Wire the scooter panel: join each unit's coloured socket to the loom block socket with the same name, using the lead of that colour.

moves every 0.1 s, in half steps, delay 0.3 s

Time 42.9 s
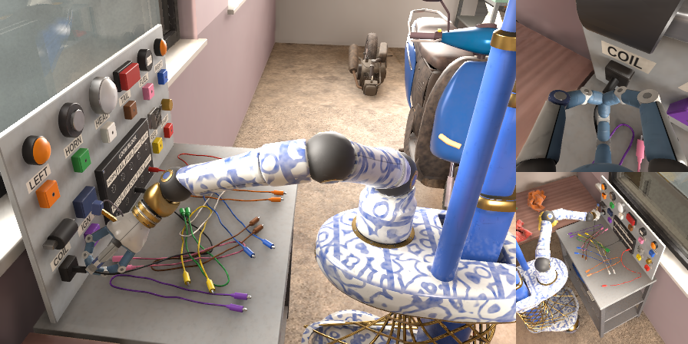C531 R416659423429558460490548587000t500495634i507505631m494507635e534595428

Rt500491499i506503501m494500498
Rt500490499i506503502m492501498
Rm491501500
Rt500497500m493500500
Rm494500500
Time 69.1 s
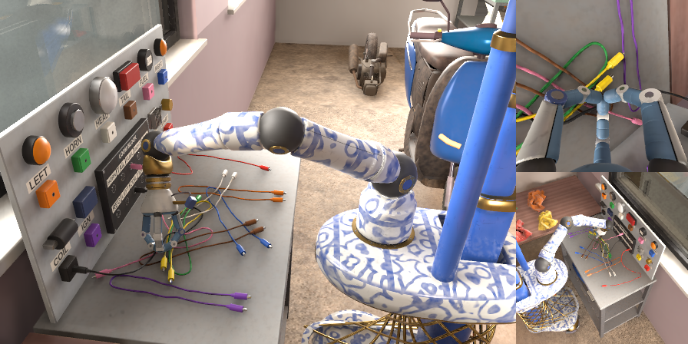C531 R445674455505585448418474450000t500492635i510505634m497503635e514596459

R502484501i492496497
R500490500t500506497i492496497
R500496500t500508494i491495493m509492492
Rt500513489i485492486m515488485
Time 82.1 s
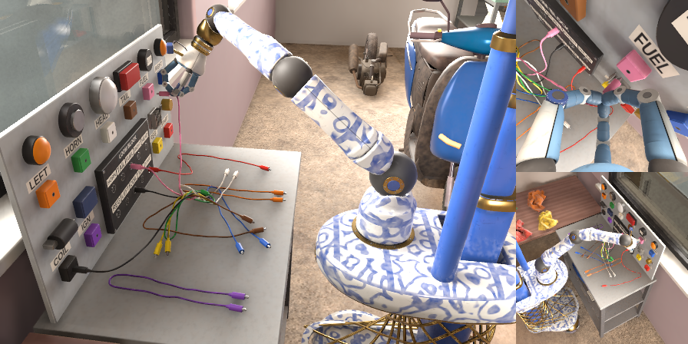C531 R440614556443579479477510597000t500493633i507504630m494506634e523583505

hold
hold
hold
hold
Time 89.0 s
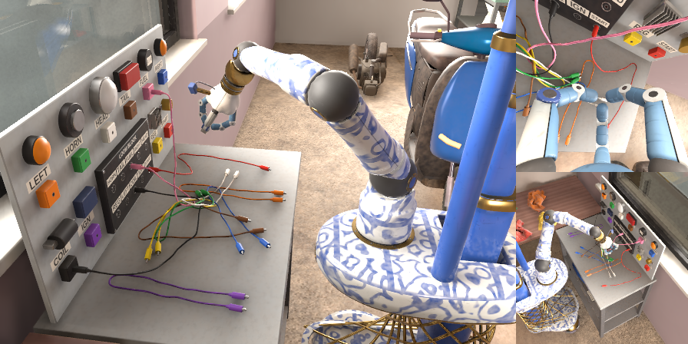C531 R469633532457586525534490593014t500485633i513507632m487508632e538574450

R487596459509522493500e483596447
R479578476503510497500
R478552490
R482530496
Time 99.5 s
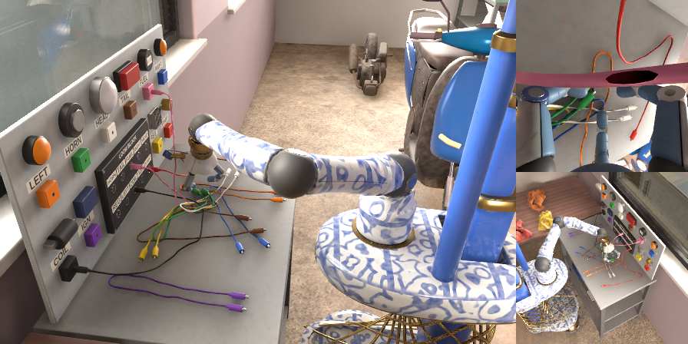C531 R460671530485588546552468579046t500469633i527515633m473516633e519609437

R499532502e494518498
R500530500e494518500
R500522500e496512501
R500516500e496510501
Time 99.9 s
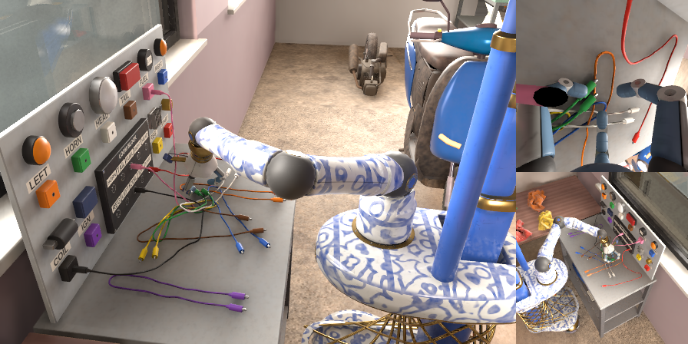C531 R460674531485588546552468579046t500469633i527515633m473516633e518610438

R498512499t500501500i497499500m502498500
R500512500t500503500i495498500m504497500
R500512500i495497500
Rt500505501i495497500m504497500
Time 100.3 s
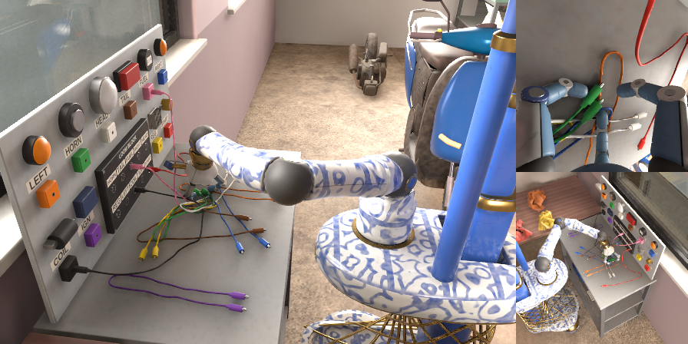C531 R460679531485588546552468579046t500469633i527515633m473516632e517613437

R501512503t500505501i495497500m504497500
Rt500505501i495497500m504497500
Rt500504500i495497500m505497500
Rt500499500i495497500m505497500
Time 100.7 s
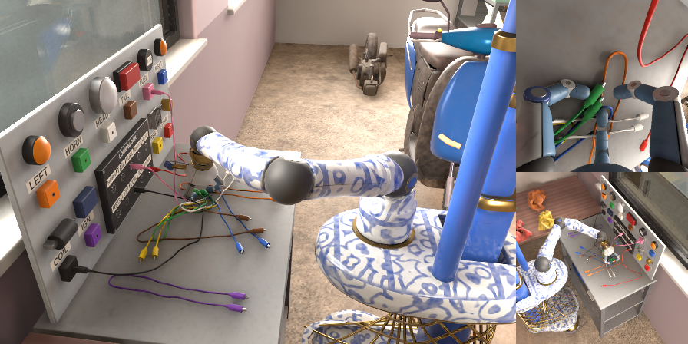C531 R460679530484588545552469580037t500472632i522513633m477514633e517613437

Ri495497500m501499500
Ri495497499m500500499
Ri495497500m499500499
Ri495497500
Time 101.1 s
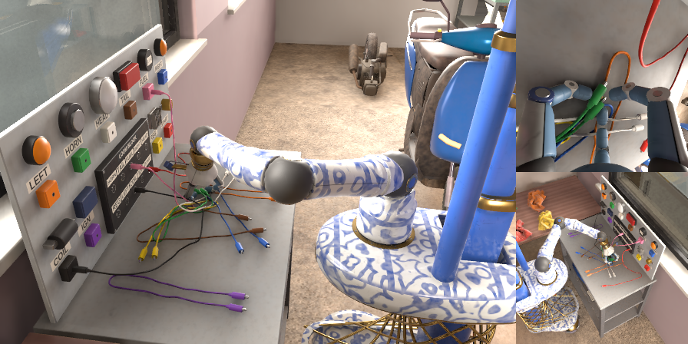C531 R460680530484588544552469580027t500475632i515509633m481512634e517613438

R501508503i496497500
R501504503i495497500
R501498503i495497500
R501492503i495497499
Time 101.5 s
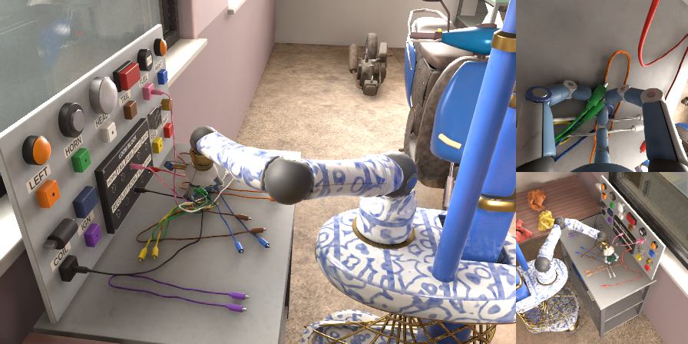C531 R460680530484588544552469580024t500475632i510506633m481512633e517613438

R499486502i495497499
R500482500i495497499
R500482500t500505499i498499498m502498499
R500482500t500507498i497498496m505497497
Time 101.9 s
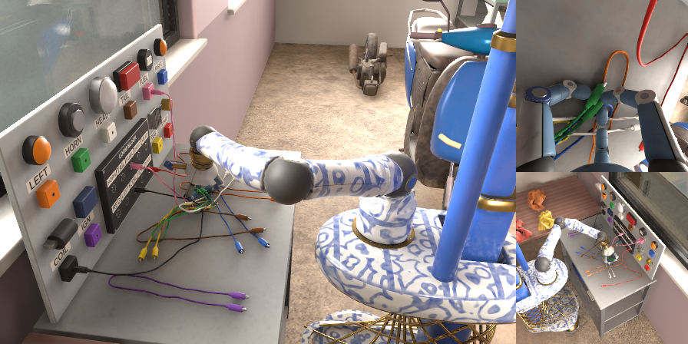C531 R460679531485588545552468579020t500474633i504503633m480512633e517612437

R500482500t500508497i495497494m508496496
hold
Rt500506498i495494496m505497498
Rt500506498
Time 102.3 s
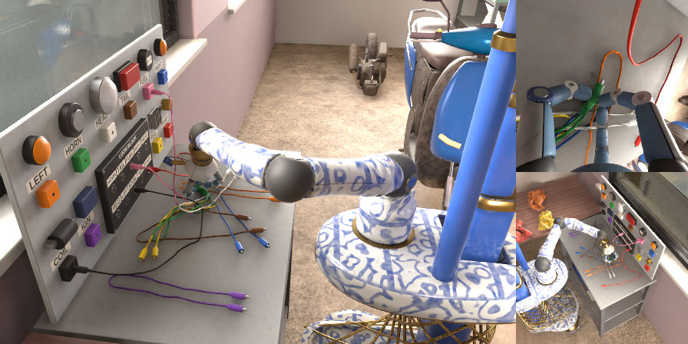C531 R460675531485588546552468579014t500477632i501503631m483510631e518611437

hold
R503498503i497493496
R513494511
R525492524
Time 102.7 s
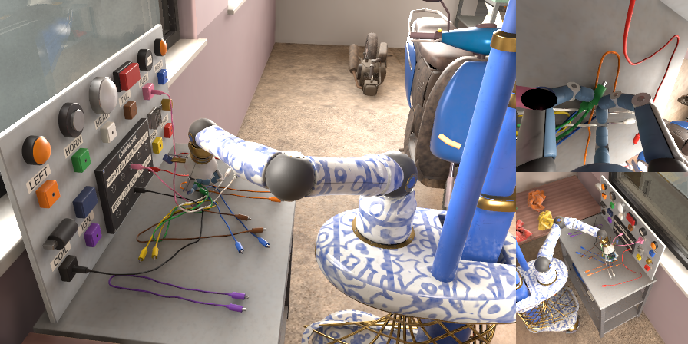C531 R460674531485588546552468579011t500479632i499504631m487508630e518611437

R530492547
R527494569e481486542
R510502580e469498557
R494512583e461510567
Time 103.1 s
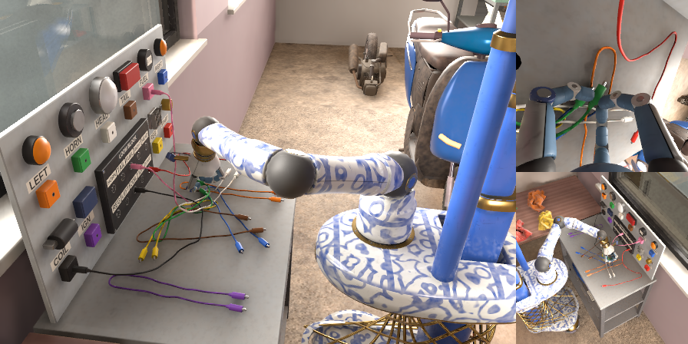C531 R463673534485588546552468579011t500479632i498504631m486507630e518607440

R480522576
R474530563500500500500
R477530541i498492495
R486526521t500504498i497495496m503499499
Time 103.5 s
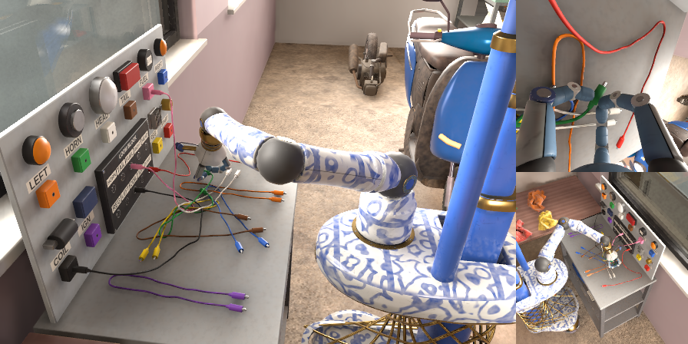C531 R465674549485588545552468579011t500479632i498504631m486507630e513608449

R495514507t500501500i499498499m501500500
Rt500499500i501500500m499500500
Rt500498500i502500500m499501500
Rt500498500i502501500m498501500
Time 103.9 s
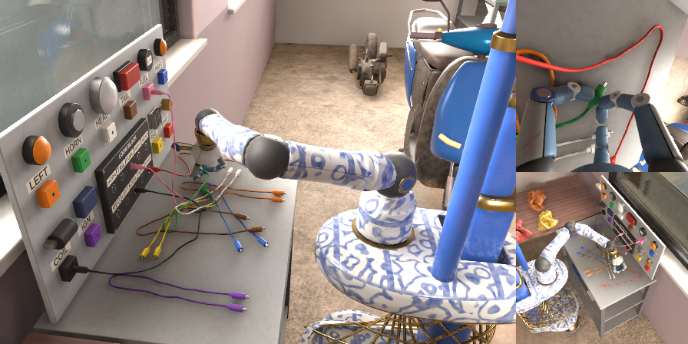C531 R460680558486588545552468579011t500480632i498504631m486508630e507612459

Rt500497500i503501500
Rt500493501i508503500m495503500
Rt500490503i518506501m494504501
Rt500490503i524510500
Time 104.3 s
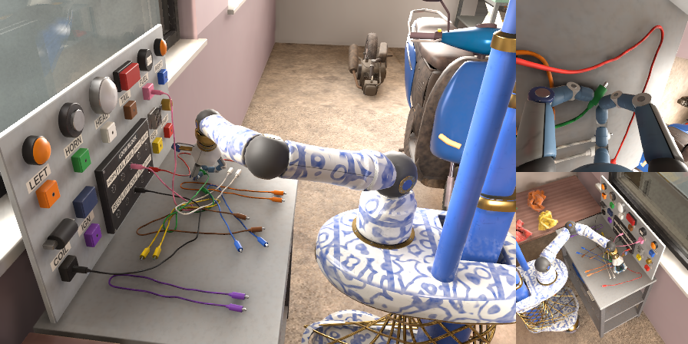C531 R461680559485588545552468579013t500478631i499505631m485509630e507612459

Rt500491503i518507501m498501502
Rt500497501i508502501
Rt500499501i501499501
hold
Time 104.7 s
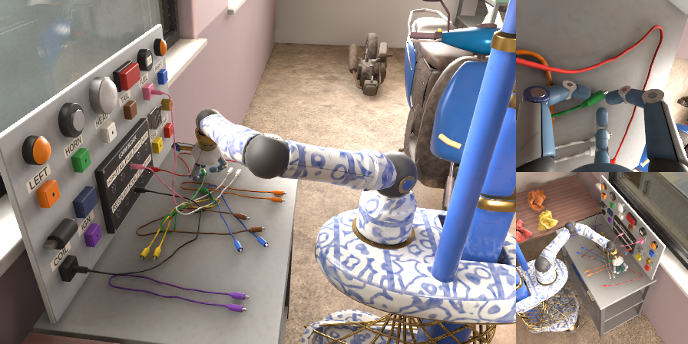C531 R461680559485588545552468579030t500473632i514510631m479512631e507611459

Rt500499501
Rt500501501
Rt500503500i497499498m503498498
Rt500505499i495497497m506497497
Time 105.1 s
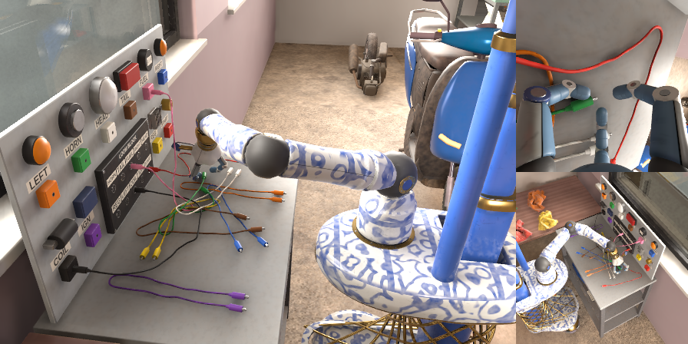C531 R461680559485588545552469579034t500474631i522512632m479512633e507611459

R500500500t500501501i500500501m500501500
R500492500t500501502i500500502m501500502
R503480492t500503502i498499502m502499502
R506470483502504501500i496498501
R509468474502512507500t500505500i496498500m504497500
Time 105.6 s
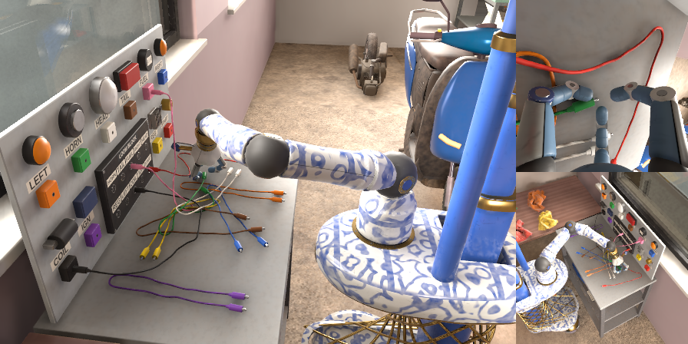C531 R460679558485588545552468579028t500477631i519511631m482511631e508611459

R512472466504520514500t500505500i495497500m503498500
R511480464503522516500t500500499i499499499m501499499
R509488467502518513500t500501499i496498498m504498498e515510459
R507496479501512509500t500501500i499499500m501499500
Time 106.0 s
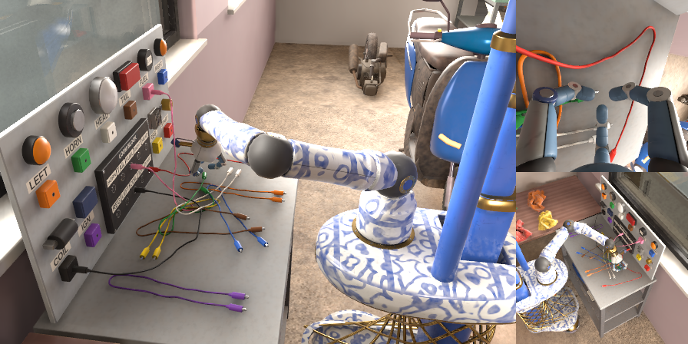C531 R462674555485587547558469576021t500481633i516509633m485509633e511609453

R505498487t500501499i498499499m502499499
R502498494t500503499i496498498m504498498
Rt500501501i500500501m499500501
Rt500501500i499499500m501499500
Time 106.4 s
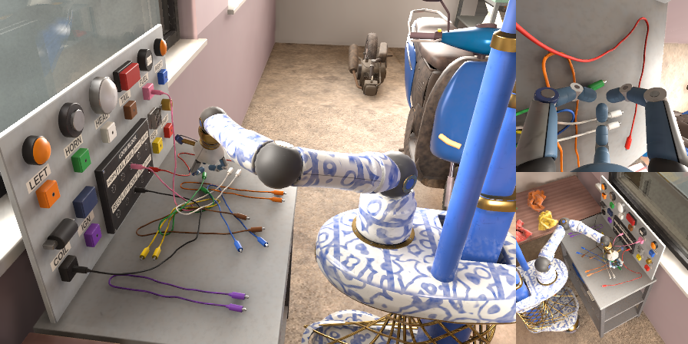C531 R464671549483585550568474568015t500483632i513507632m487507632e513610446

Rt500500501i502501502m498501502
hold
hold
Rm499501500
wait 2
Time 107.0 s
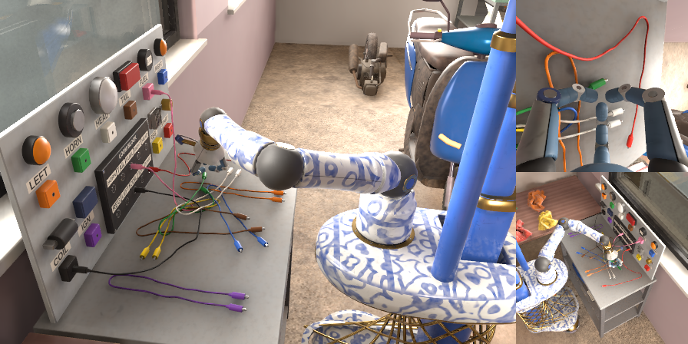C531 R464671548483585550568474568014t500485633i513507633m487507633e513610446

R511492498
R526482492
R547464481498490495500
R562450469493478489500
R563444452489462483500
R552448436485444476500e563418489
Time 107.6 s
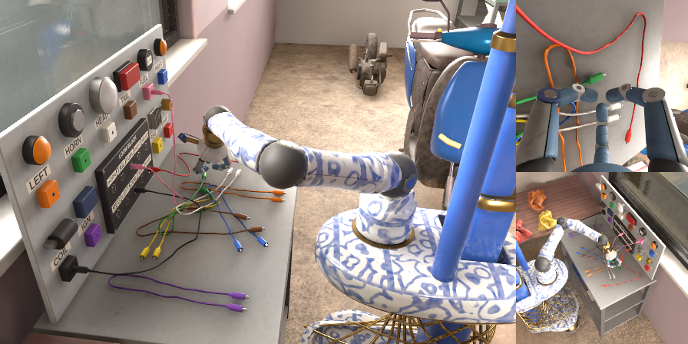C531 R469667546483585549566473570014t500485633i513507633m487508633e517605443

R534460421483434475500
R517470415483432477500
R506480411483430481500
R497488408484428484500e551446512
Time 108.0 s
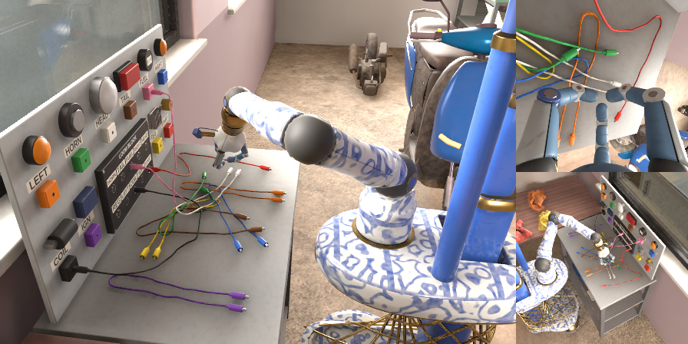C531 R480657533479592534532474591014t500485633i513507633m487508633e530588440

R489494405485426488500e543454515
R483500405484426492500e536458525
R478504407482426496500e528460533
R471508409483426500500e518466538
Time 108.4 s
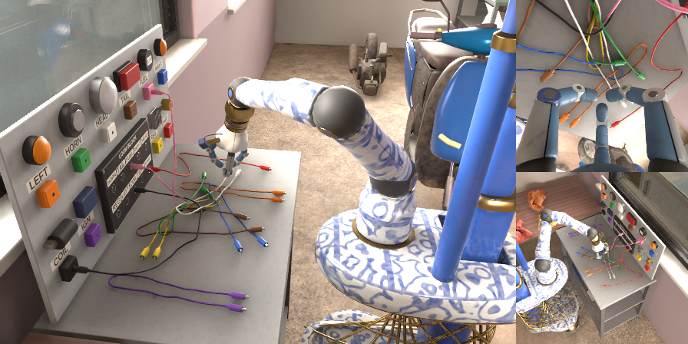C531 R479654513478597513479483596014t500485633i513507633m487508633e542576442

R466514411483426507500e508476539
R463518413483426511500e495484538
R456520421485428514500e481494536
R448524424483428517500e463506533
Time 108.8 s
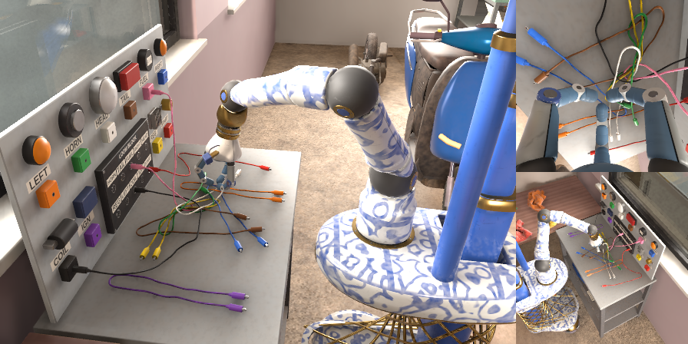C531 R475656495478597492437492577014t500485633i513507633m487508633e546570447

R439530434484430522500e448522533
R428534445485432524500e434536532
R412538462485438524500e418554535
R400540477488450523500e411568536
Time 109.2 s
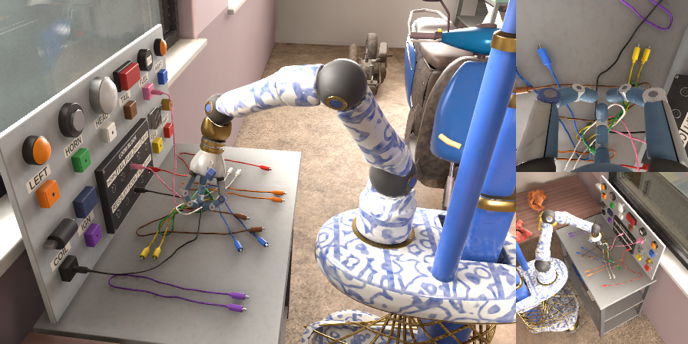C531 R465660478478593470407490536014t500485633i513507633m487508633e542569454

R405536494492472516500e421570531
R418528503495490509500
R442518507497498503500
R461512508
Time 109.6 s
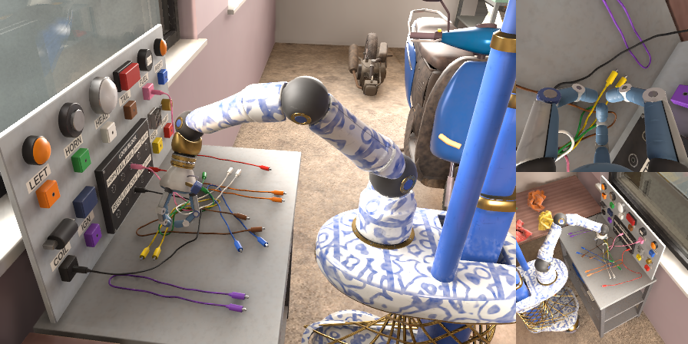C531 R444669470480586453403475496014t500485633i513507633m487508633e522584462

hold
R495502502
hold
hold
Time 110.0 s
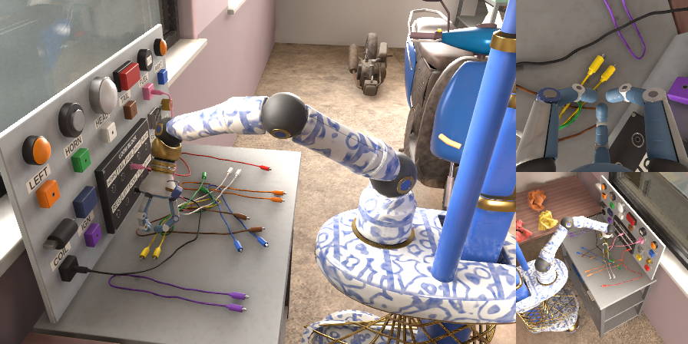C531 R435671471480585451403474495014t500485633i513507633m487508633e516590465

R500500500
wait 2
R497510484
R494522468
R494532464502500501500
